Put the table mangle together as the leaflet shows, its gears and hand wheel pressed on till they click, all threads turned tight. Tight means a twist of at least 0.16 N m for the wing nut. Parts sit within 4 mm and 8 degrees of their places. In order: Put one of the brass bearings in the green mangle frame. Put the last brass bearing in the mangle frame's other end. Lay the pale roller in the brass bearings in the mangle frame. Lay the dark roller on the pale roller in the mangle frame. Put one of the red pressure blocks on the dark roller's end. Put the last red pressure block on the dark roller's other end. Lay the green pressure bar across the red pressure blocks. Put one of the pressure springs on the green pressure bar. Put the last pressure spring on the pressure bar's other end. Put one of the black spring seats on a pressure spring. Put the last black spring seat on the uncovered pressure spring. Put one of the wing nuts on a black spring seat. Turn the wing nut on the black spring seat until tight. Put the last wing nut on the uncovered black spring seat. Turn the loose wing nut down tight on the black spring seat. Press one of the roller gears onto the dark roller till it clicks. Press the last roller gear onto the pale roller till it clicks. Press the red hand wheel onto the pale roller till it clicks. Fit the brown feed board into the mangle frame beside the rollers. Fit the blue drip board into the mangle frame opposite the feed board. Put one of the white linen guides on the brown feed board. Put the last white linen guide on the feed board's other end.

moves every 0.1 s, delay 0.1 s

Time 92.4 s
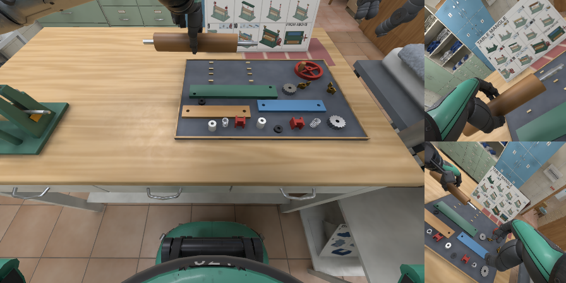C559 R560525318500600500493500600034t520524624i521573626m504573626r485634608l461624585e622523254 L487555362500598519498519402038t514482624i525430626m506430625r490459556l478459551e410523290 E500546

L449477484e464494472
L449477484497500501500e465494469
L449477484e470495469
L449476484497500500500e471497467
L448477484e474498466
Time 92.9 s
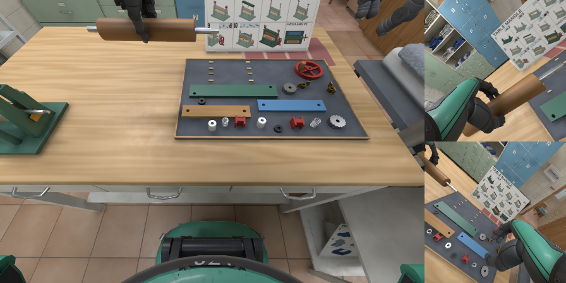C559 R560525318500600500493500600034t520524624i521573626m504573626r485634608l461624585e622523254 L460544354499599515498515401038t515482624i525430626m506430625r490457556l478458551e391520275 E500546

L448479484498500500500e477499466
L448479484498500500500e480499466
L448482484497500500500e483501468
L448485484497500500500e484501466
L447488484497500500500
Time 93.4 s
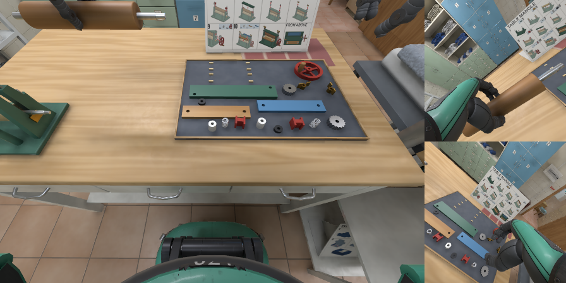C559 R560525318500600500493500600034t520524624i521573626m504573626r485634608l461624585e623523254 L433534346500599512497512401038t515482624i525430626m506430625r490457556l478458551e379520257 E500546

L446490484
L446495483498499500500
L447497483497500500500
L447498483
L446499484498500500500
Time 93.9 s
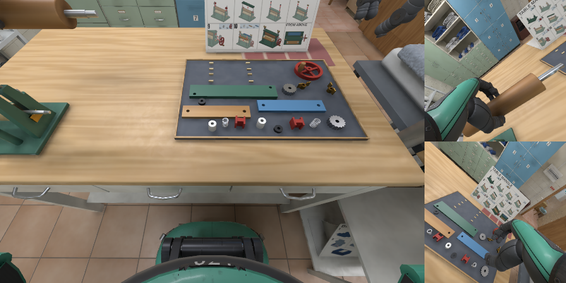C559 R560525318500600500493500600034t520524624i521573626m504573626r485634608l461624585e623523254 L404530337500600508498508400038t515482624i525430626m506430625r490457556l478458551e373522240 E500546

L446499484498499501500
L446499484498500500500
L446499483498500500500
L446500483497500500500
L448500484
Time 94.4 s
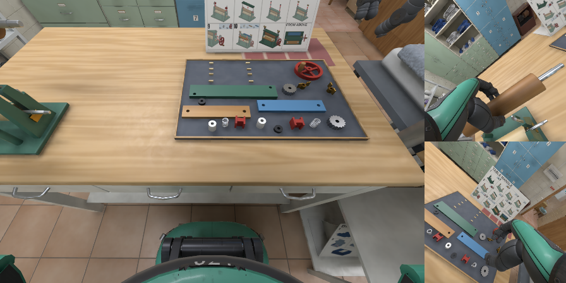C559 R560525318500600500493500600034t520524624i521573626m504573626r485634608l461624585e623523254 L375531329499600505498504400038t515482624i525430626m506430625r490457556l478458551e371524229 E500546

L451499485498500500500
L456499486
L466499489499500501500
L477499493499500501500
L489498496t506461487i496521493
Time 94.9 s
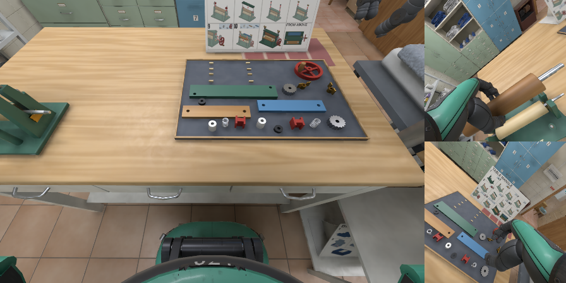C559 R560525318500600500493500600034t520524624i521573626m504573626r485634608l461624585e623523254 L351532321499600501498501400038t515482624i525430626m506430625r490457556l478458551e372524228 E500546

L497498499
hold
hold
hold
Lt502461487m500515494
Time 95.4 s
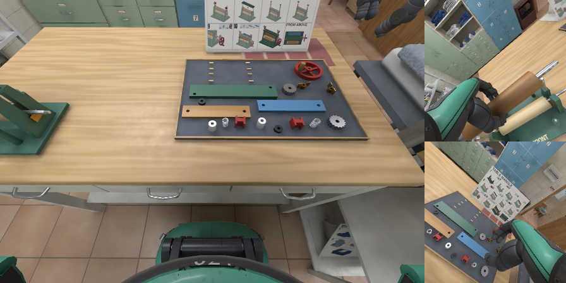C559 R560525318500600500493500600034t520524624i521573626m504573626r485634608l461624585e623523254 L348532321499600500498500400038t517483625i523430626m506431625r490457556l478458551e371524228 E500546

hold
L501498499
hold
hold
hold
L501509498500501500500
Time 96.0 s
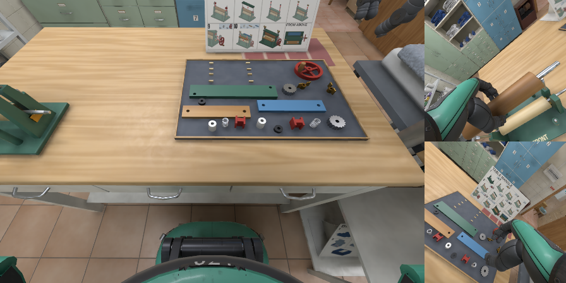C559 R560525318500600500493500600034t520524624i521573626m504573626r485634608l461624585e623523254 L348532320499600500498500400038t517483625i523430626m507430625r490457556l478458551e371524228 E500546

L501522498500503501500e499506488
L501530498t501461487
L500531500
L500532500
L501531499
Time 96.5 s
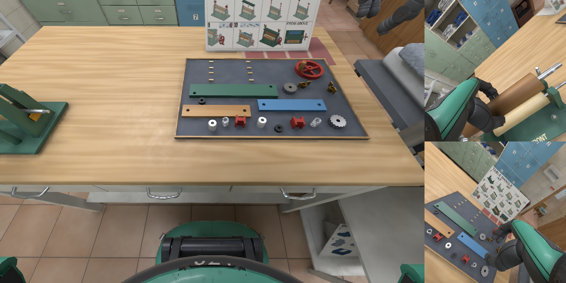C559 R560525317500600500493500600034t520524624i521573626m504573626r485634608l461624585e623523255 L348545320498600500495500400038t515482624i523430626m507430625r490457556l478458551e372525222 E500546

L501526499500500500500
L500520499
L501511500
hold
hold
